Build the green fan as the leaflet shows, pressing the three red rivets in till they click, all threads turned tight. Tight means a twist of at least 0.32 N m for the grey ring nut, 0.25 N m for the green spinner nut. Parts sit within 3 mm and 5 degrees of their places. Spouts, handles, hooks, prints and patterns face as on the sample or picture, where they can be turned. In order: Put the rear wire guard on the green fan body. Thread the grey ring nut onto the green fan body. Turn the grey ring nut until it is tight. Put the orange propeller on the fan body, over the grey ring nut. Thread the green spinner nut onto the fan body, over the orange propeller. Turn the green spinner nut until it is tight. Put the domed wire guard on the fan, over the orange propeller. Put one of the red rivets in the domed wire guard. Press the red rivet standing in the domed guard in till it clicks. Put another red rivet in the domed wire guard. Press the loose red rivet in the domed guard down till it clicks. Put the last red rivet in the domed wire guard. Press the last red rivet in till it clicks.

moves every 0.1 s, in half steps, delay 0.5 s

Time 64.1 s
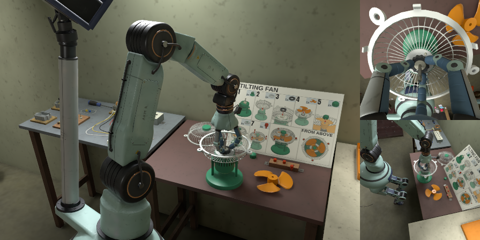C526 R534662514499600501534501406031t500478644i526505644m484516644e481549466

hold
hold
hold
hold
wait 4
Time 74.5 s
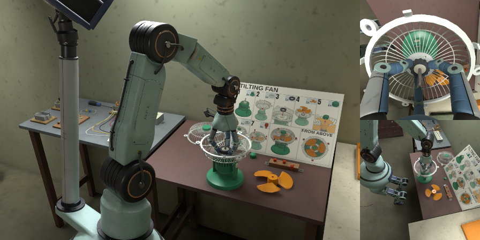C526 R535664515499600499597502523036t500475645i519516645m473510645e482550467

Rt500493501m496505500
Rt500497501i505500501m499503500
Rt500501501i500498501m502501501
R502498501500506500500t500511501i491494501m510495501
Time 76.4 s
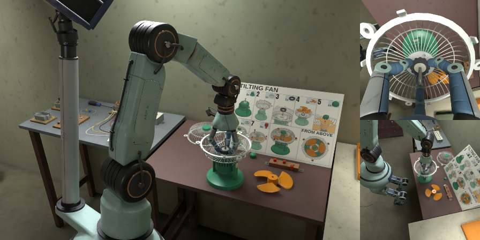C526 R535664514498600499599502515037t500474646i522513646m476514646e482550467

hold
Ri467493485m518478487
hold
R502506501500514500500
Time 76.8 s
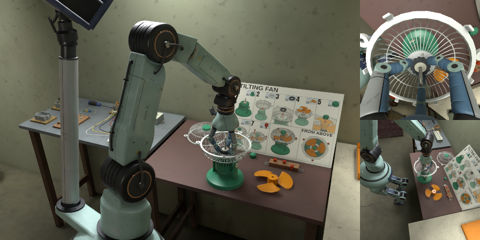C526 R535664514498600500600502493037t500474646i526509646m481517645e482550467

R502506501500530500500i467494485m518477487
R500508500497528501500
hold
Rt501521490i465496484m516475487
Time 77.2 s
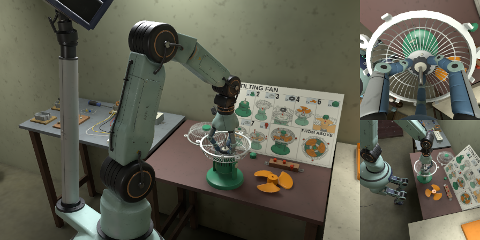C526 R535664514498600500599502489037t500474646i526510646m481517645e482550467

R500506500500506500500
Ri465497484m516474487
hold
Rt501522490i465496483m517473486
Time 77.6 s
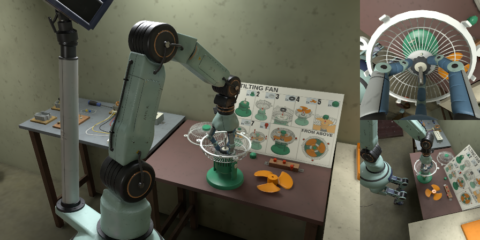C526 R535664514498600500597502476037t500474646i527510646m481517645e482550467

hold
hold
Rt501521491i465496484
hold
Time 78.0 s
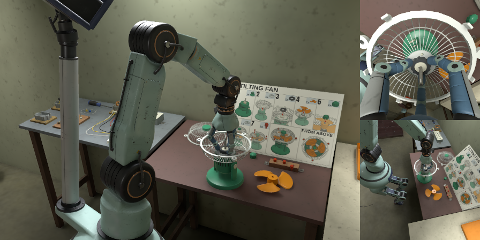C526 R535664514498600500597502475037t500474646i526511646m480516645e482550467

hold
R501504498t501513495i480493492m514486493
R501500498t500502499i496499499m502497499
Rt500498500i501501500m499501500
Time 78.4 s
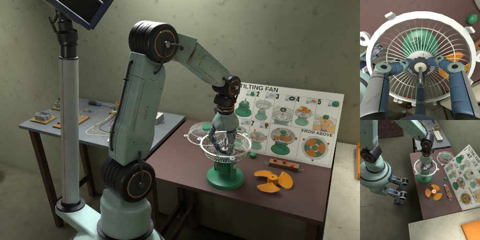C526 R535664515498600500597502475037t500474646i525512646m479515646e482550467

Rt500497500i502503500m497501500
Rt500493500i505505500m492503500
Rt500489500i507508500m489504500
Rt500491500i506506500m491503500
Rt500496500i503503500m495501500
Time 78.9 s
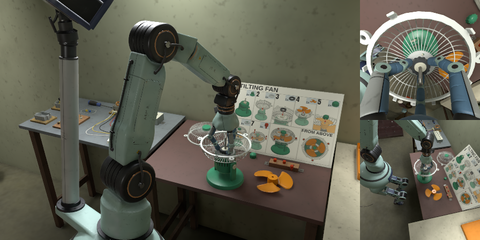C526 R535664515498600500597502475037t500474646i525512646m478515646e482550467

R500494500m499499500
R501470503502502496500t500504500i495497500m505497500
R507446504505506494500i497498501m503498501
R523432507516520486500i496498500m503498500
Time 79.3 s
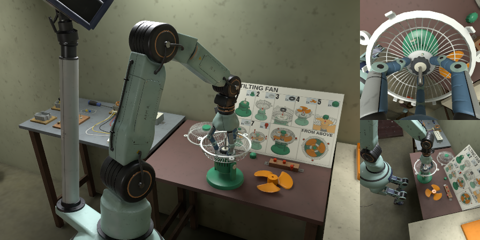C526 R535664514498600499596502474052t500466646i530516646m472518646e482550467

R546432511524534478500t500507499i491495498m509495498
R568446506527544477500t500501500i497498499m503498499
R585464499529552476500t500499501i501501501m499501501
R597490487528556483500
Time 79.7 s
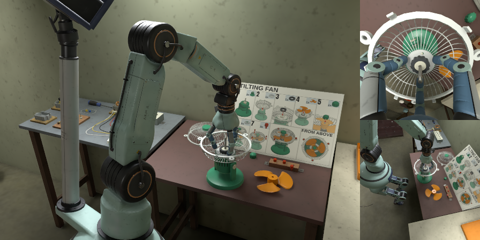C526 R536661515499600500596501473059t500463646i532519646m468519646e481549466

R600516477522558491500
R594546472513558504500i502501500
R578568471507558517500m499500500
R560584473498556528500
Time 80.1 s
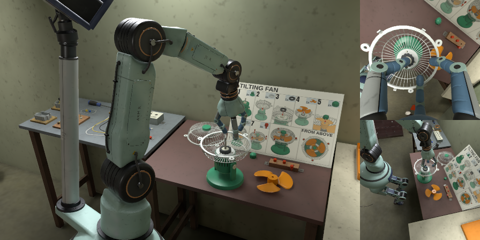C526 R545647517514598514587494451044t500469646i525515645m475514645e474546460

R545590475492552534500
R532588480488540534500
R519580483486528529500
R513568486489514522500
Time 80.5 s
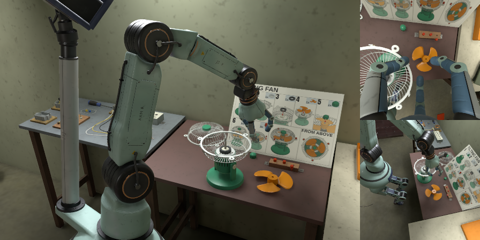C526 R567650513528594519557500418052t500466647i529517647m471517647e482549463

R509552491494504513500
R503526495497500505500
hold
R500500500
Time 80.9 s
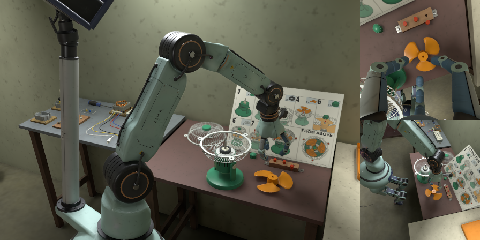C526 R577669507509599507521504402053t500466647i530517647m470517647e503560472

hold
R500504500
R500518500
R500536500498500499500
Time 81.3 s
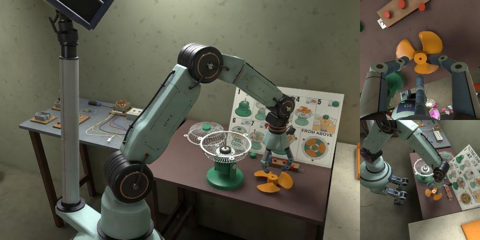C526 R579680505498600500515501401053t500466647i530517647m470517647e512568476

R501546503
R501544503
R500536500
R499524497
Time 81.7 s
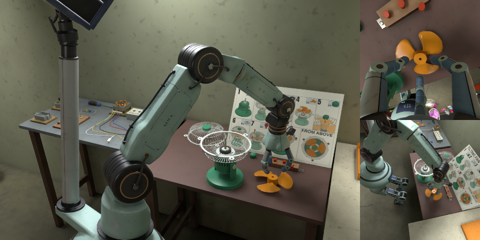C526 R579681505498600500515501401053t500466647i530517647m470517647e512568476

R501512498
R500504500
hold
hold
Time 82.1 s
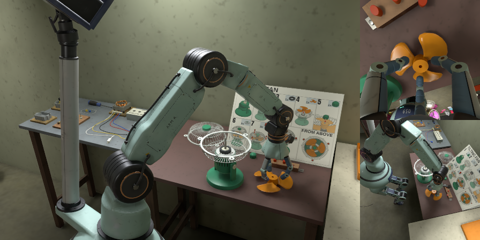C526 R579691505498600499515500401053t500466647i530517647m470517647e516572478

Rt500507500i495497500m506497500
Rt500502499i498499499m502499499
Rt500506498i492495497m508496497
Rt500511497i486492495m514492495
Rt500514496i483490494m517490494
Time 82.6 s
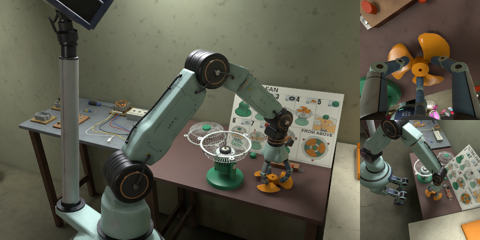C526 R579693505499600500515500401053t500466647i530517647m470517647e517573478

Rt500502501i503502502m497501502
Ri500501501m500501501
Rt500504499i494497498m507497498
Rt500509496i487492494m514492494
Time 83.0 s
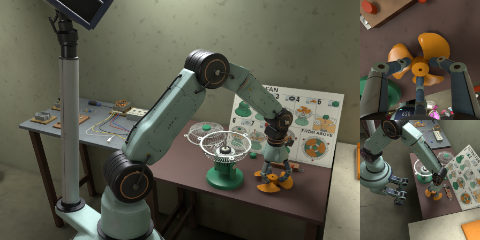C526 R579693505499600500515500401044t500470646i526515646m474515646e517573478

Rt500510496i487492494
R500496500t500511496i486492494m514492494
R501474498500498500500
R504448497500490500500
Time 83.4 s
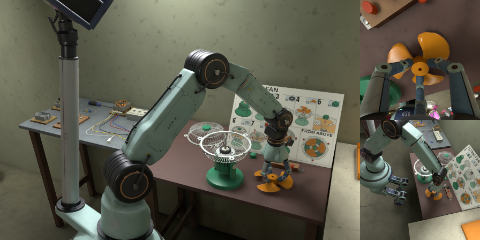C526 R579693505499600500515500401034t500475646i522513645m478512646e517573478

R510422498500466500500i486493494
R515404496500440500500
R517396497500422500500
R514396498499412502500
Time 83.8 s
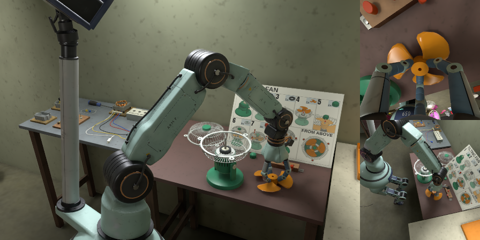C526 R579692505498600500515500401030t500476645i520511645m481511645e517573478

R505396503499408502500
R493400505500408500500
R463414511500408500500
R437432516500408500500
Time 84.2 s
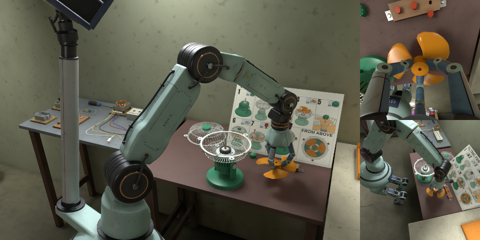C526 R581677504499600500539500408030t500476645i520511645m481511645e512568475

R417452520500406500500
R407474522499408502500
R402488523499410502500
R400498523500410500500
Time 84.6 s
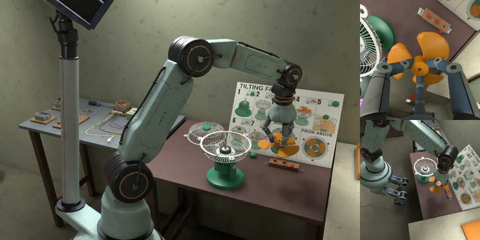C526 R581651505499600500592501462030t500477645i520512645m480511645e506562472

R399504520499416502500
R404508518501430503500
R426508515501458503500
R446506511499480502500
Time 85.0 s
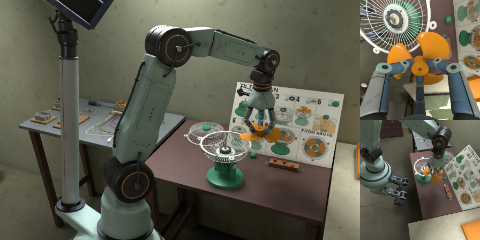C526 R562642510499600500595501532030t500477645i520512645m480511645e492553468

R472504507
R492502503502498501500m513491493
hold
hold
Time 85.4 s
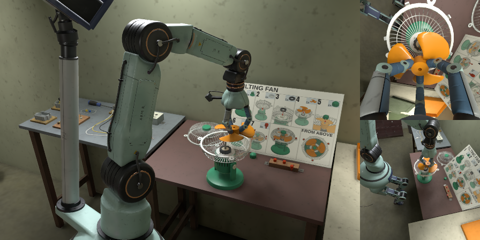C526 R543642513499600500566501576030t500477645i520512645m480511645e479548463

R502514501500504500500
R502530501498506499500
R502536501
R502538501
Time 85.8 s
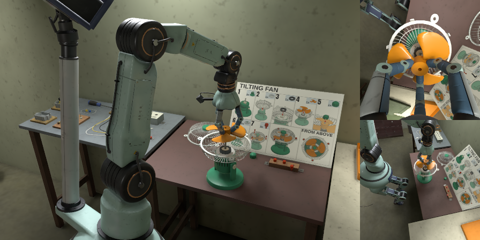C526 R536643515498600500558501582030t500476645i520512645m480511645e475547461

R500536500
R500528500
R500524500
R500518500
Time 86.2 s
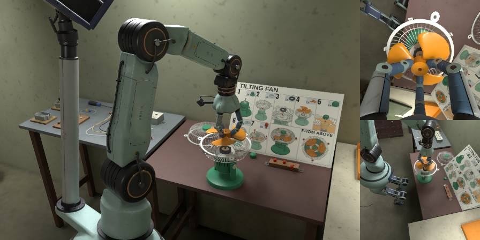C526 R536647515499600499560501580030t500476646i520512645m480511645e476547462

R502508501
hold
hold
Rt500505498i493496498m507496497
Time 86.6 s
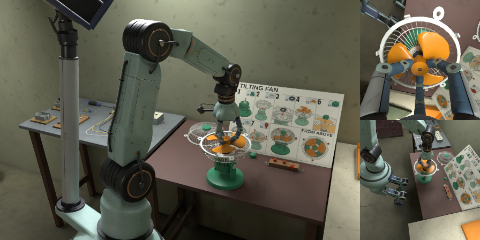C526 R536654515499600499560502580030t500476646i520511645m480511645e479548464

Rt500501500i499500500m501500500
R500500500t500498500i502501500m498501500
Rt500496500i503502500m496502500
Rt500492500i507504500m492505500
Rt500491501i508505501m492505501
Rt500494501i506504501
hold
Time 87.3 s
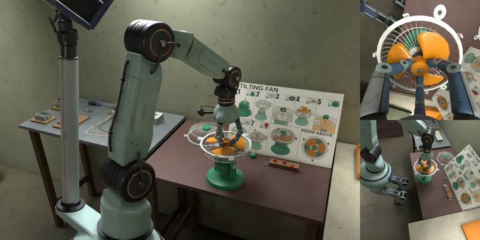C526 R536656515499600499560502580032t500475646i521512645m480511645e480549465

hold
hold
hold
hold
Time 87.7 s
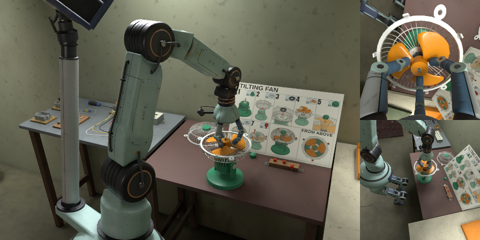C526 R536656515499600499560502580048t500467646i528516646m472515646e480549465

R501470498504498497500t500505500i496498500m504498500
R504440500507490490500
R516428512513472482500t500501500i499500500m501500500
R530432530518452473500t500505499i495497499m506497499
R542456547518436464500t500501500i501500500m500501500
R548482561513428460500t500505499i495497499m505497499
R552500567507426459500t500499501i501500501m499501501
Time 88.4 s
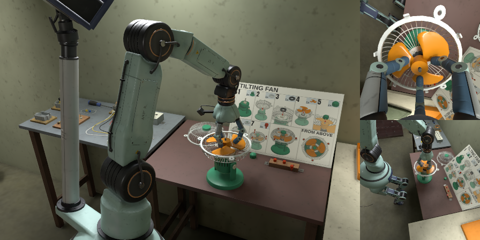C526 R536654515499600500559500580051t500466647i529517646m471516646e478548463

R554512571500426458500
R555526574493424459500
R555538574484424463500t500499500
R553552568476422473500
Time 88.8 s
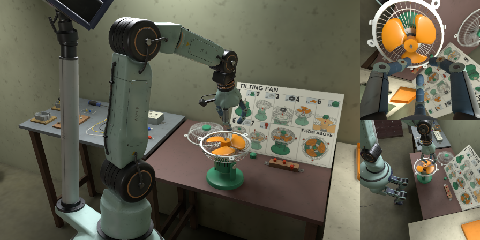C526 R543640522516597515527481594041t500472646i525515646m476514646e471546457

R550564562468422480500
R543574548463424489500
R534580535459426498500
R527586522457424506500
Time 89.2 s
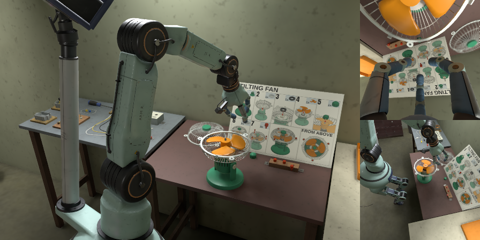C526 R555642537531590531466480592042t500471647i525514647m475515647e477548463

R519586511462428510500
R512588499466434515500
R506580492472446517500
R503566490481468515500
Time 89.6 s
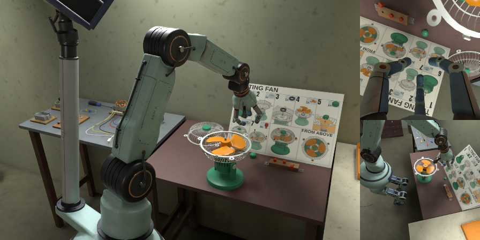C526 R565656551526592528418506558043t500471647i526514647m475515647e492557478

R498550490490486511500
R499526493496494505500
R499508497
hold
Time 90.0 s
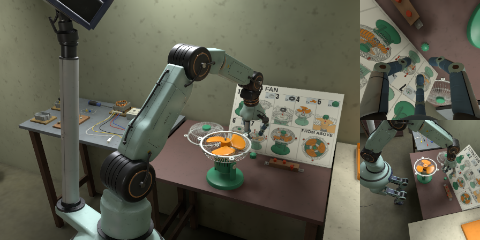C526 R569675553508599509400507503043t500470647i526514647m475515647e507574492

hold
R504524500
R508546497
R505546498
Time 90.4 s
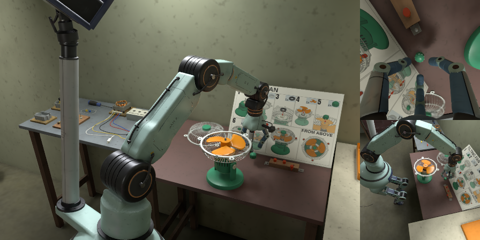C526 R568686550498600500401498487043t500470647i526514647m475515647e513583496

R501534498
R500518500
hold
hold
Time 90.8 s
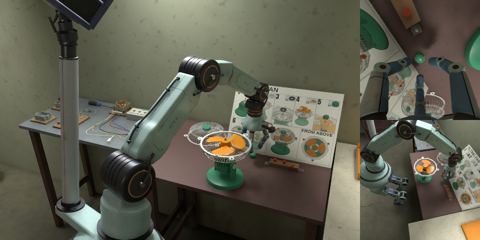C526 R569688550498600500401498487043t500470647i526514647m475515647e513584497

hold
Rt500512500i489494500m510494500
Rt500504499i496498499m504497499
Rt500504500i496498500m504497500
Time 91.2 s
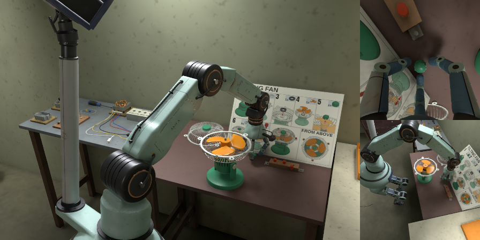C526 R569696550498600500401498487043t500470647i526514647m475515647e515588498

Rt500503499i497498499m503498499
Rt500506498i494497498m506497498
Rt500505500i496498500m504498500
Rt500501500i499500500m501499500
Rt500503499i495497498m505497498
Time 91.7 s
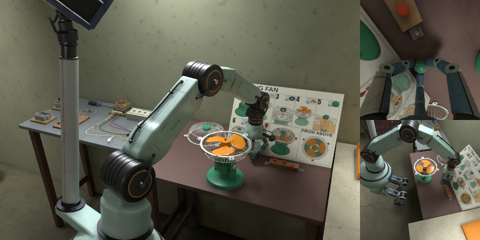C526 R569696550498600500401498487030t500477647i520511647m480512647e515588498

Rt500507496i490494494m511494494
Rt500508496i488493494m512493494
R500488500i489494495
R500466500
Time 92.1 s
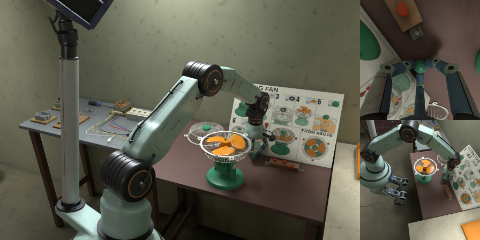C526 R569696550498600500401498487025t500480646i518510646m482510647e515588498

R501438498500496500500
R501414498500492500500
R496400494500488500500
R493390488500484500500
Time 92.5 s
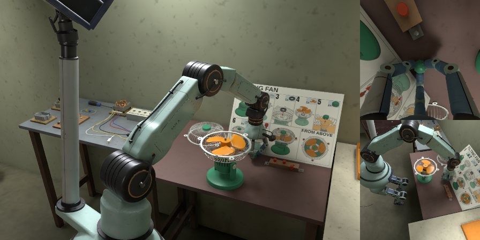C526 R569695550498600500401498487022t500481646i517509645m483509646e515588498

R482392478499484502500
R471396468499484502500
R459408456498482499500
R446424442498482499500
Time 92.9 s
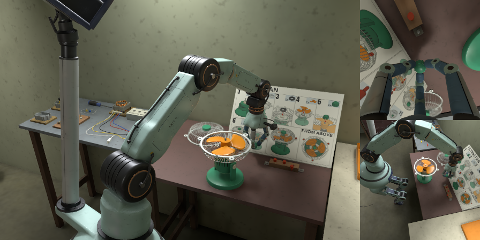C526 R569680550498600500402498483022t500481646i517509646m483509646e512582496

R432440434499482502500
R426458428499484502500
R423470425499484502500
R423480425499486502500
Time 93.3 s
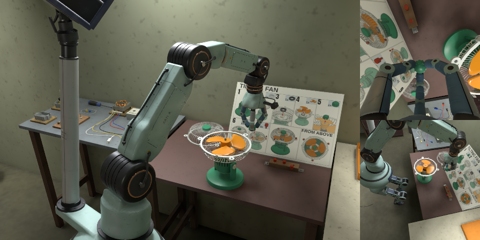C526 R565657544498600500405499470022t500481646i517509646m483509646e505570488

R432488434499492502500
R446492447
R466496465
R486500484
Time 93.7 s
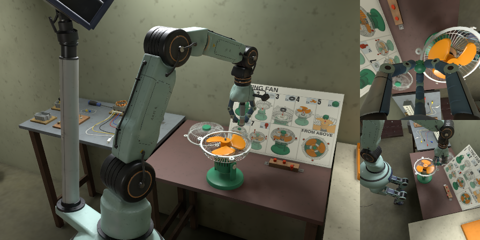C526 R550644529499600500409499458022t500481646i517509646m483509646e491555475

hold
hold
R500500500
R500510500498498499500
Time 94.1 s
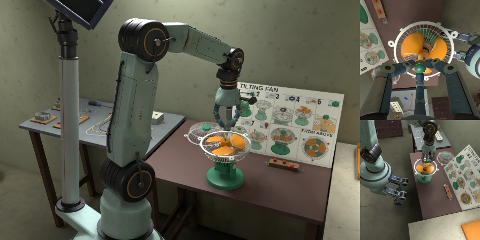C526 R537641516498600500412499453022t500481646i517509646m483509646e477547462

R499530502
R498540504
R499536502
R500528500
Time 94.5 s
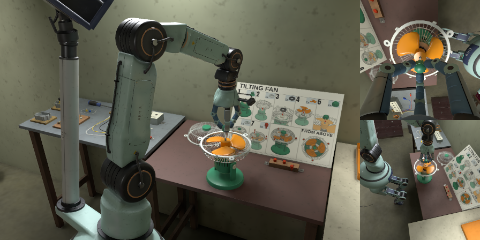C526 R536641515498600500412498453022t500481646i517509646m483509646e475547461

R500520500
R500512500
hold
hold
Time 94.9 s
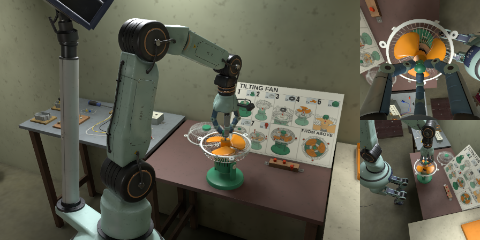C526 R536648515498600499412498453022t500481646i517509646m483509646e476547462

R500508500500544500500
R500508500500588500500
R497508501500600500500i489496495m509493495
R497508501500606500500
